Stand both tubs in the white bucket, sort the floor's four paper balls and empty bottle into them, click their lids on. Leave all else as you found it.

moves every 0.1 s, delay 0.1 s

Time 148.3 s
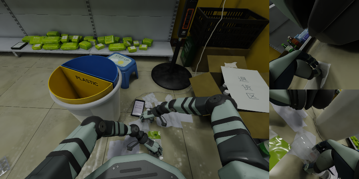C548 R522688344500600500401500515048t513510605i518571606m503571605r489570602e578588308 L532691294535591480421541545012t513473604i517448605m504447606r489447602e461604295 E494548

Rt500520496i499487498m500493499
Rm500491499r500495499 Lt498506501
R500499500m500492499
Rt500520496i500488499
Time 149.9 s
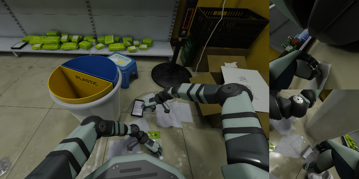C548 R523666353500600500401500515046t513511605i517569605m504569605r490568602e581574308 L532690294535591480421541545013t513474604i517448605m504447606r489447602e461604295 E494548

hold
R500497500 Lt498509501i500498500m500498500r500498500
R500488501500501500500 Lt498513501i500494500m500495500r500495500
R502478502501504500500 Lt498518500i500491500m500492500r500492500
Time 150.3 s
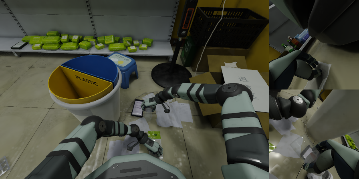C548 R523666353500600500401500515046t513511605i518569605m504569605r490569602e581574308 L532690294535591480421541545015t513474604i517447605m504446606r489446602e461604295 E494548

R507474505501509501500 Lt498523500i500489500m500490500r500490500
R513475508501514501500 L498500500t498528499i500490500m500489500r500490500
R515475509502517501500 L497486501t498528499
R515475510502518501500 L499470502501499501500t499526498
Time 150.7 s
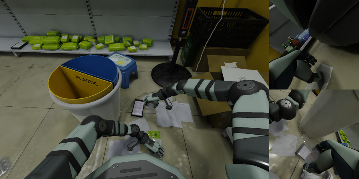C548 R527655356499600502405498531046t513511605i518569605m504569605r490569602e586568305 L532689294536591479421541545039t512486604i517435605m504435606r489434602e461603296 E494548

R515474510502519501500e518491488 L510460508500497500500t501507499
R515474510502519501500e518493488 L520458516500494500500t502490501e501468508
R516475510502518501500 L528462524500492501500t501486502e503477504
R516475510502518501500 L534466528501490501500t501488501e508484501
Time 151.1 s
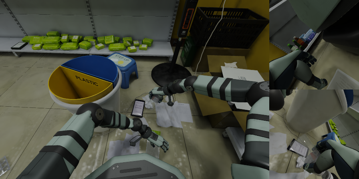C548 R533645360498600505417496555045t513511605i518569605m504569605r490569602e594564300 L537674299536592482418540540053t512498604i517433605m504432606r489432602e462589300 E494548

R515474510503519501500 L535467530501489501500e509488500
R515475510503519501500 L532465529501488501500e508486500
R516475510502518501500 L521459527501487501500e501476502
R515474510502518501500 L507454521500485501500
